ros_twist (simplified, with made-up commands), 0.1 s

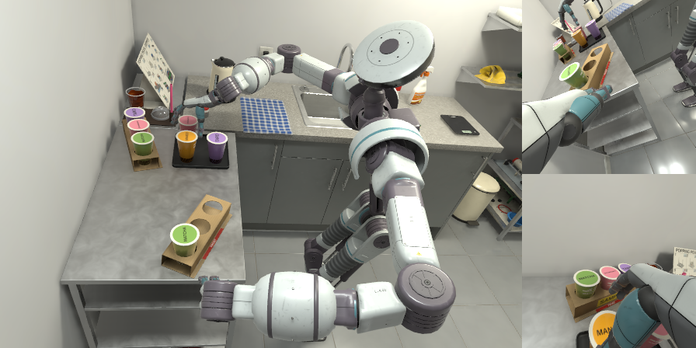R 752 -189 1093, 21 25 -94, 91 -40 10, 112, tips 22 -8 153, 30 125 154, 6 124 154. L 519 608 991, -4 13 -99, -33 94 14, 35, tips 73 -128 92, 37 -177 120, 6 -190 126. Base. Camera 502 1147 1978, -6 -77 -63, -99 -4 14

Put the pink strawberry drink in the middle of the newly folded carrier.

right_twist: {linear: {x: 0.042, y: -0.229, z: -0.016}, angular: {x: -0.01, y: -0.02, z: 0.05}}
right_gripper: {position: 0.112}
right_thumb: {thumb_x: 0.000, thumb_y: 0.000, thumb_z: 0.000}
right_index: {index_x: 0.000, index_y: 0.000, index_z: 0.000}
right_middle: {middle_x: 0.000, middle_y: 0.000, middle_z: 0.000}
left_twist: {linear: {x: 0.000, y: 0.000, z: 0.000}, angular: {x: 0.00, y: 0.00, z: 0.00}}
left_gripper: {position: 0.036}
left_thumb: {thumb_x: 0.000, thumb_y: 0.000, thumb_z: 0.000}
left_index: {index_x: 0.000, index_y: 0.000, index_z: 0.000}
left_middle: {middle_x: 0.000, middle_y: 0.000, middle_z: 0.000}
cmd_vel: {linear: {x: 0.000, y: 0.000}, angular: {z: 0.00}}
